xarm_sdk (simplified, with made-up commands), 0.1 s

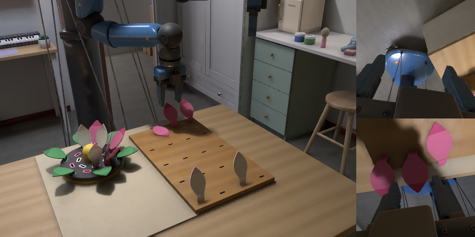R 311 -285 110, -7 8 -99, -76 -65 0, 53. L 572 22 279, 0 0 -100, 0 -100 0, 94. Base. Camera 552 -1325 581, -18 87 -45, 98 19 -3
right.set_servo_cartesian([310.9, -285.0, 110.4, 180.0, 6.3, -49.7])
right.set_gripper_position(475)
left.set_servo_cartesian([571.9, 21.8, 279.0, -179.9, -0.1, 0.0])
left.set_gripper_position(850)
base.move(0.0, 0.0, 0.0)

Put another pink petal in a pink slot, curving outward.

right.set_servo_cartesian([309.9, -284.3, 103.1, 180.1, 6.4, -49.9])
left.set_servo_cartesian([571.3, 22.1, 279.5, -179.9, -0.1, 0.0])
base.move(-0.1, -0.1, 0.0)
